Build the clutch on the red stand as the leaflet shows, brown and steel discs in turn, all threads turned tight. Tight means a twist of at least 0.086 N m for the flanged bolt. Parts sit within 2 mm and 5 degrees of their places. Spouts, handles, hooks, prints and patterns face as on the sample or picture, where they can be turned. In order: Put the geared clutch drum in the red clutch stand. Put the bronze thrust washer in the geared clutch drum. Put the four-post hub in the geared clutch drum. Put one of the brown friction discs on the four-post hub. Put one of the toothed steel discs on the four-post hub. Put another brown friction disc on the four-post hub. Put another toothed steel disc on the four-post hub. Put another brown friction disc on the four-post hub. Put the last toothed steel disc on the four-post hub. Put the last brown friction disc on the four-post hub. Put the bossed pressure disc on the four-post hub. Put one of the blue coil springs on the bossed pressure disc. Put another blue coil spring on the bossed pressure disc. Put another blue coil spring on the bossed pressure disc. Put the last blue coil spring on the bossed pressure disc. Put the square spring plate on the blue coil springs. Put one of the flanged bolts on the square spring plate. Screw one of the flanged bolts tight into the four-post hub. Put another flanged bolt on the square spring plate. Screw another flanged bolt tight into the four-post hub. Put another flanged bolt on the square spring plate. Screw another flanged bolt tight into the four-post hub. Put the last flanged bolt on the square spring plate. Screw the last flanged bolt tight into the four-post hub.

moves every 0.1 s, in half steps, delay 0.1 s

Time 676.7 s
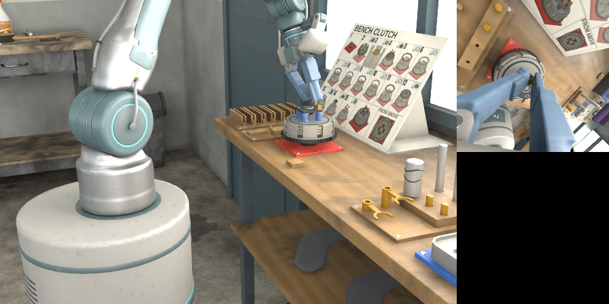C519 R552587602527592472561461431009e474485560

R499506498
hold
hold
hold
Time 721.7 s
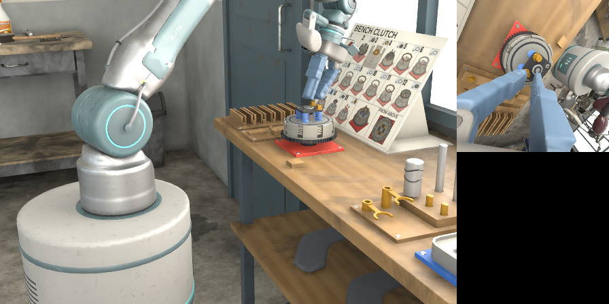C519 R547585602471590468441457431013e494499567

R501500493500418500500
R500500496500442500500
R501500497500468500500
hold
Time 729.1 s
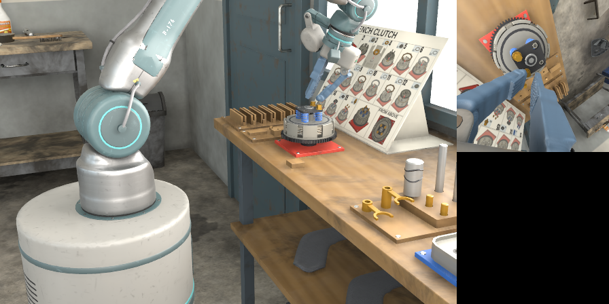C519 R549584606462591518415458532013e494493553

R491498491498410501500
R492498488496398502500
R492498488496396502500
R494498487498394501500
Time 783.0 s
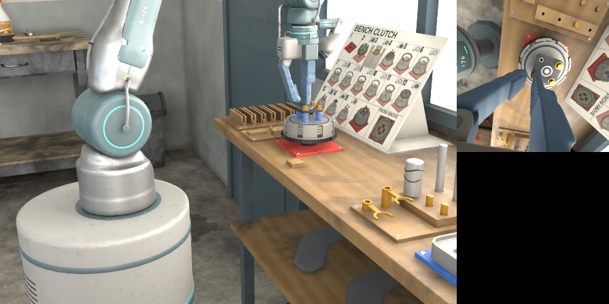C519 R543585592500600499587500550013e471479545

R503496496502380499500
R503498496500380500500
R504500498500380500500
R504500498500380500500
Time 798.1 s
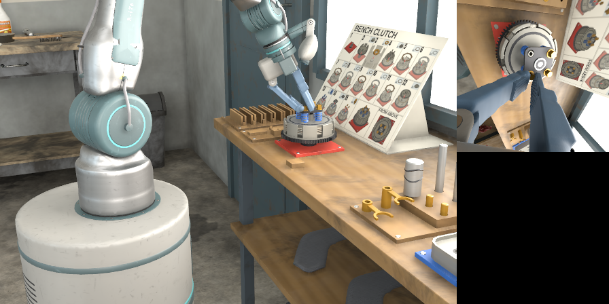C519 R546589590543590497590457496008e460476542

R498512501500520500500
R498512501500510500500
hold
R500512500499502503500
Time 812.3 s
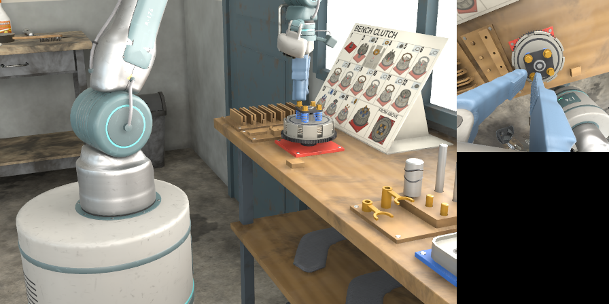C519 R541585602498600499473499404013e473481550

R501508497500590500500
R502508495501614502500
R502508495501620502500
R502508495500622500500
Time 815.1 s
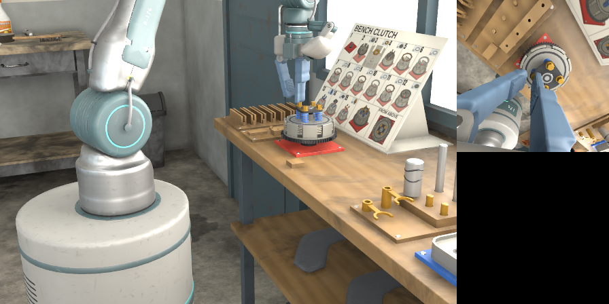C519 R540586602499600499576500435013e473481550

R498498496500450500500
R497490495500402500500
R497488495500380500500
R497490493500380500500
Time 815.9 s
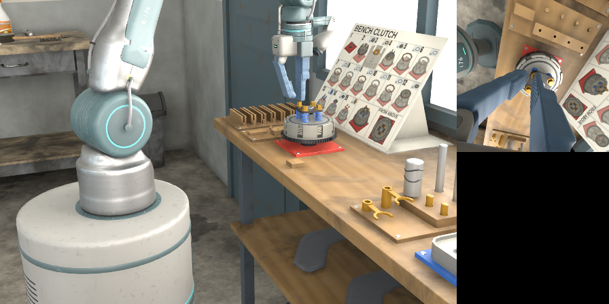C519 R540584600501600499583499556013e471480548

R503496496500378500500
R505498496500378500500
R505498497500380500500
R504498500500380500500
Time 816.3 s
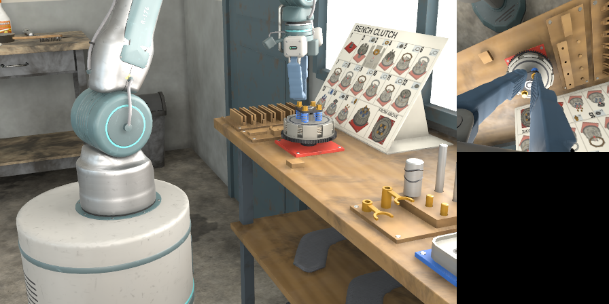C519 R541584600502600501510499599013e471480548

R503498501500378500500
R501498502500378500500
R501498502500378500500
R501498502500378500500
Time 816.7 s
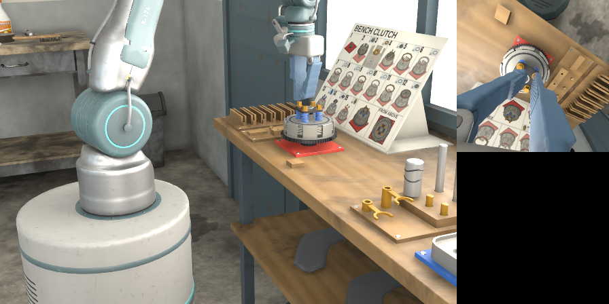C519 R542584600501600502431499573013e472480548

R499498503498380501500
R499498503498380501500
R497498504501378502500
R496498502503378501500
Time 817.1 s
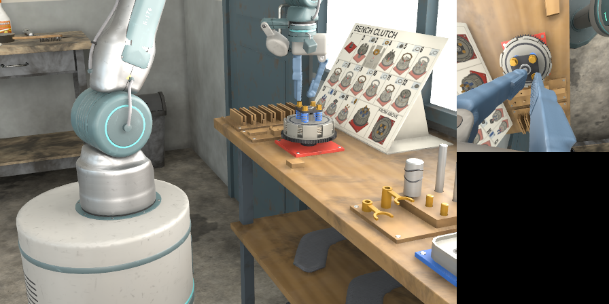C519 R542584601499600501400499495013e473481549

R496498502502378499500
R495500503500380500500
R495504503500380500500
R496510500500394500500
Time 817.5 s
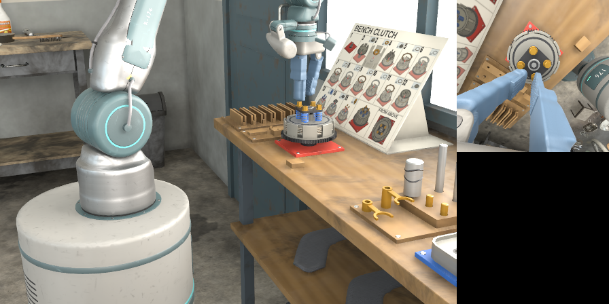C519 R542585602497600501439499421013e474481550

R496510497500474500500
R501506497500562500500
R502506495500612500500
R502506495500624500500
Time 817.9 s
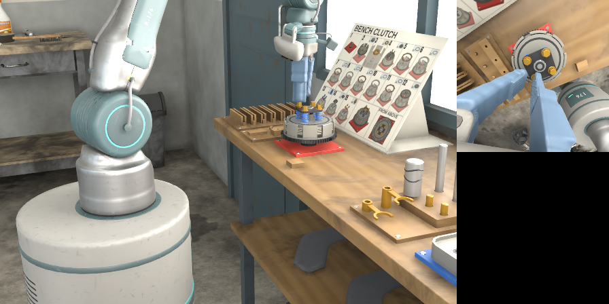C519 R542586602497600501441499419013e474481550

R501506493500626500500
R501506493500624500500
R501506493500624500500
R499506494500624500500
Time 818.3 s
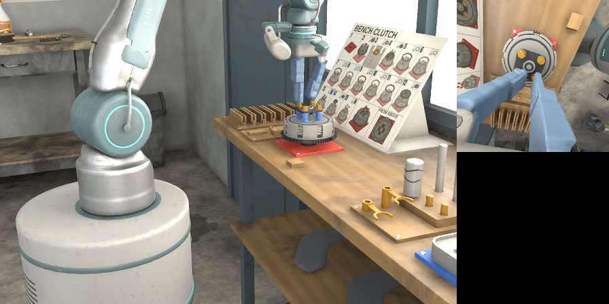C519 R542586601499600502400499493013e473481549

R499506494500624500500
R499506494500624500500
R497506495500624500500
R497506495500624500500
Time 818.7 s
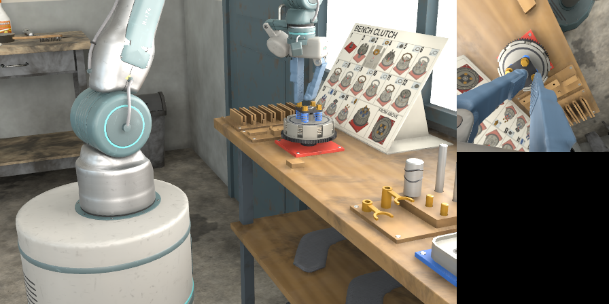C519 R542586600500600502430498571013e472480549

R496506495500624500500
R496506495499624498500
R496506497499624498500
R495506498500624500500
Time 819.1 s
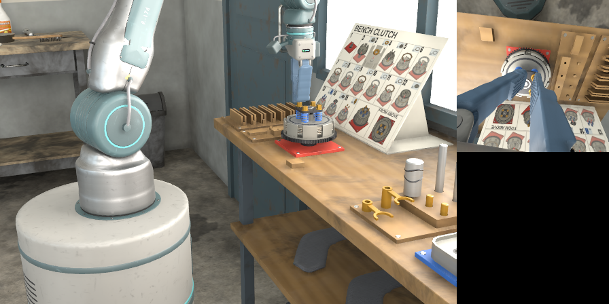C519 R541586600502600501509499600013e471480548

R495506498500624500500
R496506500500626500500
R496506500500626500500
R497506499498624501500
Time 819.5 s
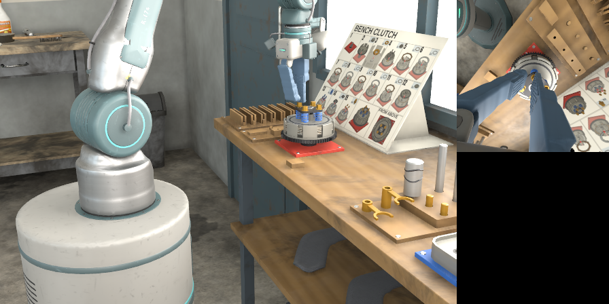C519 R540586601501600500582499557013e471480549

R498506501498624501500
R500506500500624500500
R500506500500624500500
R501506502501616502500
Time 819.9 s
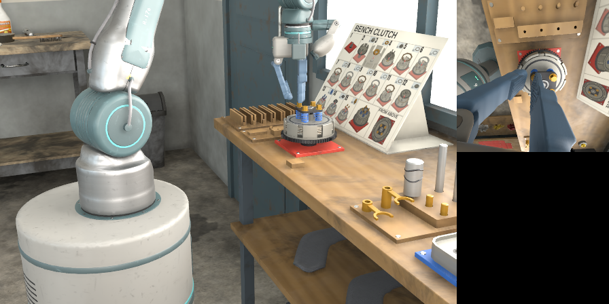C519 R540586601500600499597500475013e472481550

R502506499500576500500
R501506497500532500500
hold
hold
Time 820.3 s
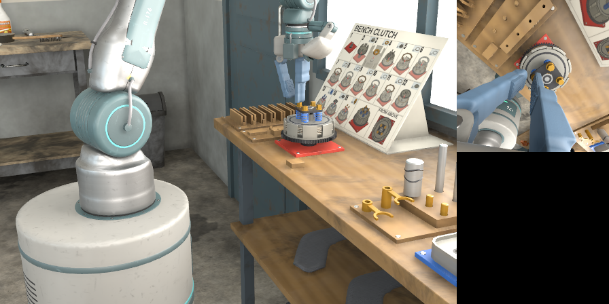C519 R540586602499600499577500436013e473481550

R497496495500454500500
R497490493500406500500
R497488493500380500500
R498492492500378500500
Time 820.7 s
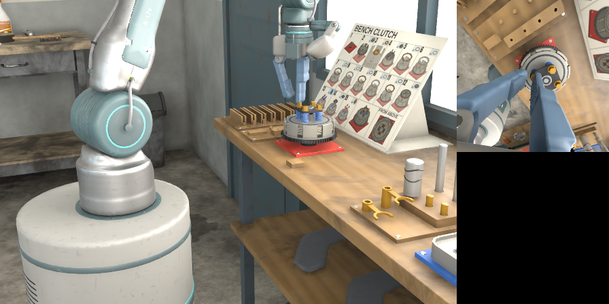C519 R540585601499600499596500473013e472480549

R499496494500378500500
R502498495501380497500
R502496495502380499500
R502496495500378500500
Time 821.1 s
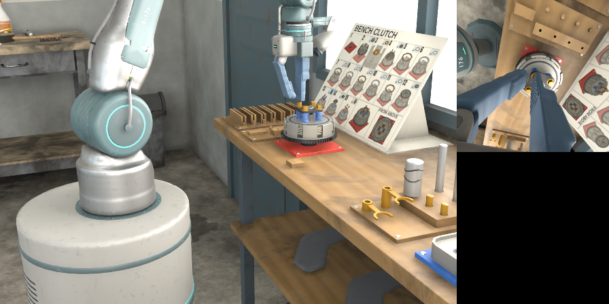C519 R540585600501600499583499556013e471480548

R503498496500378500500
R504498498500378500500
R504498498500378500500
R504498498500378500500
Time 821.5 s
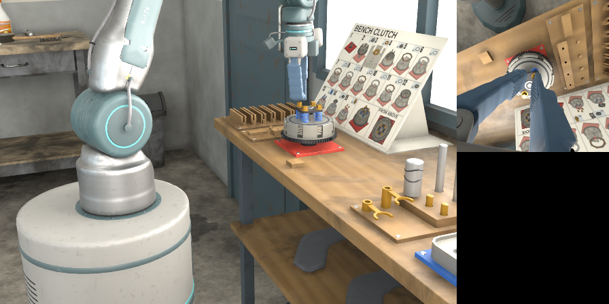C519 R541584600501600501510499599013e471480548

R504498500500380500500
R503498501500380500500
R502498504500378500500
R499498503500378500500
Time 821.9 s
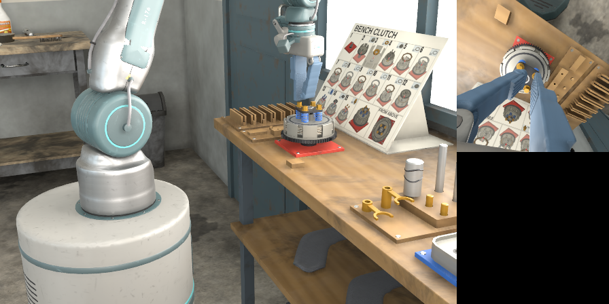C519 R542585600500600502431499573013e472480548

R499498503500378500500
R499498503500380500500
R497498504501380502500
R496498502501378502500
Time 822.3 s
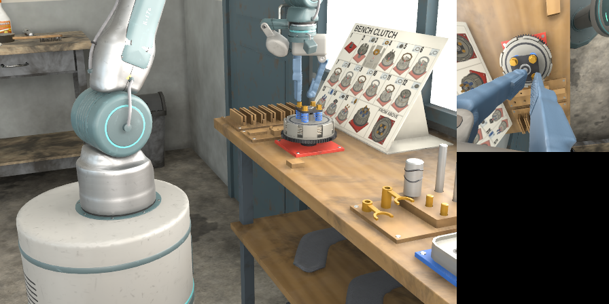C519 R542585601499600502400499495013e473481549

R496498502500378500500
R495498503502380499500
R495504503500380500500
R496510500500394500500
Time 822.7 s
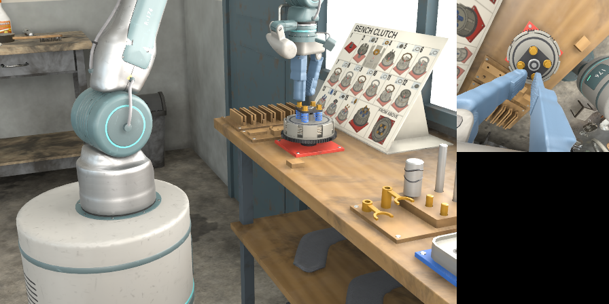C519 R542585602497600501439499421013e474481550

R499510498500474500500
R500506496500562500500
R502506495500612500500
R502506495500624500500
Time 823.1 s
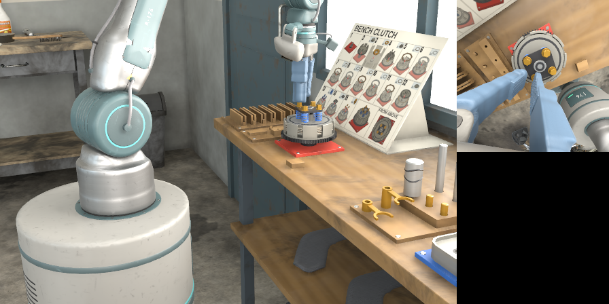C519 R542586602497600501441499419013e474481550

R501506493500624500500
R501506493500624500500
R501506493500624500500
R499506494499624498500
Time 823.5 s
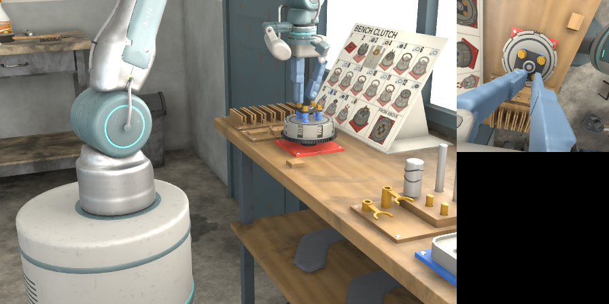C519 R542586601499600502400499493013e473481549

R499506494499624498500
R499506494500624500500
R497506495500624500500
R497506495500624500500
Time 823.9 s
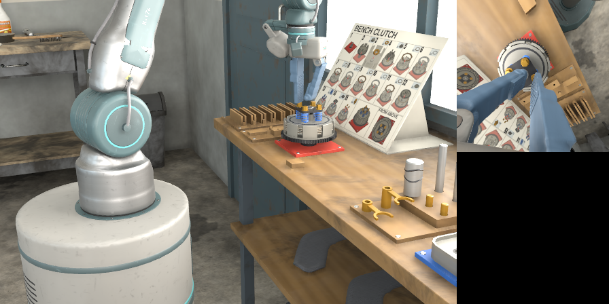C519 R542586600500600502430499571013e473481549

R496504495500624500500
R496504495500626500500
R496504497499626498500
R495504498499624498500
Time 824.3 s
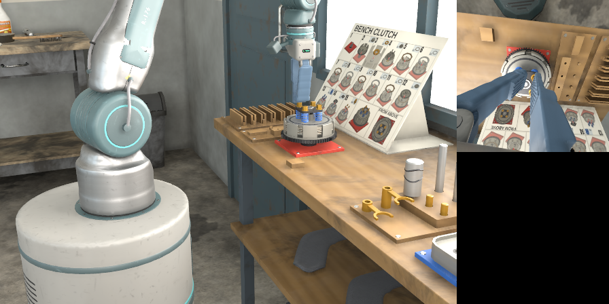C519 R541586600501600501509499600013e472480549

R495504498499624498500
R496504500500624500500
R496504500500624500500
R498506501500624500500
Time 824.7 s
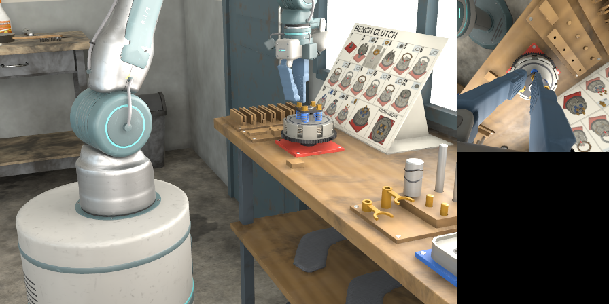C519 R540586601501600499582500558013e471480549

R498506501500624500500
R500506500500624500500
R501506502500624500500
R503506501498618501500
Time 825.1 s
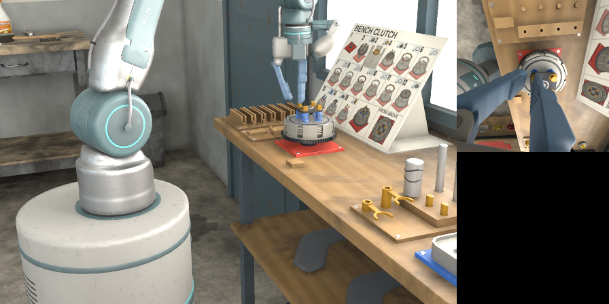C519 R540586601500600499597500475013e472481550

R502506499500578500500
R501506497500532500500
hold
hold
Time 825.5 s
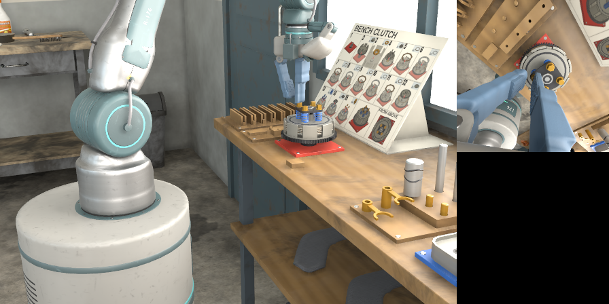C519 R540586602499600499577500436013e473481550

R499496494500454500500
R498490492500406500500
R497488493500380500500
R497490493500378500500
